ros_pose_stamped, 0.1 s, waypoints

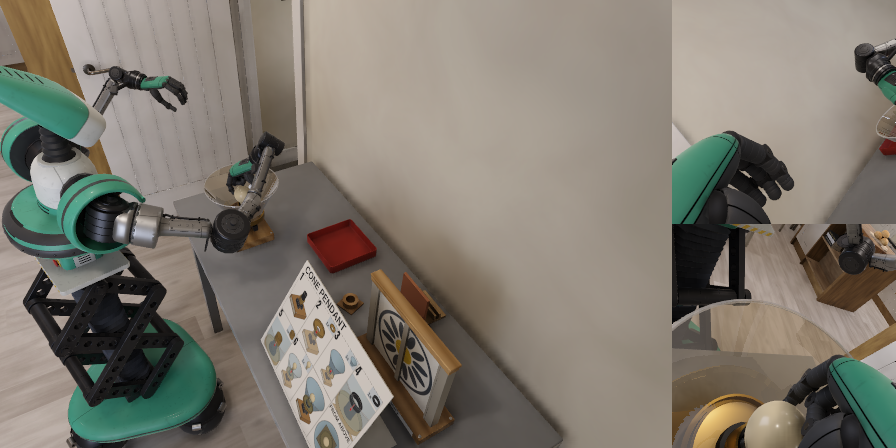R 475 -139 185, 0 1 -100, -57 82 1, 33, tips 15 14 124, 14 79 125, 6 43 68, -10 40 61, -21 40 55. L 507 263 338, 37 -51 -77, -45 63 -63, 35, tips 15 -22 124, 21 -72 125, 4 -72 125, -12 -72 121, -28 -75 109. Base. Camera -185 -1209 1141, 54 52 -66, 71 -71 2
right_pose: {position: {x: 0.4751, y: -0.1388, z: 0.1853}, orientation: {x: -0.301, y: 0.953, z: 0.008, w: 0.001}}
right_gripper: {position: 0.0326}
right_thumb: {thumb_x: 0.0150, thumb_y: 0.0138, thumb_z: 0.1241}
right_index: {index_x: 0.0144, index_y: 0.0794, index_z: 0.1250}
right_middle: {middle_x: 0.0063, middle_y: 0.0435, middle_z: 0.0677}
right_ring: {ring_x: -0.0097, ring_y: 0.0401, ring_z: 0.0606}
right_little: {little_x: -0.0207, little_y: 0.0400, little_z: 0.0545}
left_pose: {position: {x: 0.5072, y: 0.2634, z: 0.3383}, orientation: {x: -0.287, y: 0.897, z: -0.320, w: 0.103}}
left_gripper: {position: 0.0350}
left_thumb: {thumb_x: 0.0152, thumb_y: -0.0220, thumb_z: 0.1240}
left_index: {index_x: 0.0211, index_y: -0.0722, index_z: 0.1249}
left_middle: {middle_x: 0.0043, middle_y: -0.0718, middle_z: 0.1250}
left_ring: {ring_x: -0.0122, ring_y: -0.0720, ring_z: 0.1213}
left_little: {little_x: -0.0277, little_y: -0.0748, little_z: 0.1092}
base: {forward: 0.0000, left: 0.0000, turn_left: 0.000}

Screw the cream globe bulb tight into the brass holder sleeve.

right_pose: {position: {x: 0.4758, y: -0.1385, z: 0.1855}, orientation: {x: -0.299, y: 0.954, z: 0.005, w: 0.001}}
right_gripper: {position: 0.0182}
right_thumb: {thumb_x: 0.0158, thumb_y: 0.0319, thumb_z: 0.1212}
right_index: {index_x: 0.0163, index_y: 0.0603, index_z: 0.1220}
right_middle: {middle_x: 0.0063, middle_y: 0.0434, middle_z: 0.0656}
right_ring: {ring_x: -0.0098, ring_y: 0.0401, ring_z: 0.0593}
right_little: {little_x: -0.0204, little_y: 0.0400, little_z: 0.0538}
left_pose: {position: {x: 0.5074, y: 0.2634, z: 0.3380}, orientation: {x: -0.287, y: 0.898, z: -0.318, w: 0.103}}
left_gripper: {position: 0.0348}
left_thumb: {thumb_x: 0.0153, thumb_y: -0.0214, thumb_z: 0.1240}
left_middle: {middle_x: 0.0033, middle_y: -0.0720, middle_z: 0.1250}
left_ring: {ring_x: -0.0121, ring_y: -0.0719, ring_z: 0.1212}
base: {forward: 0.0001, left: -0.0004, turn_left: 0.000}
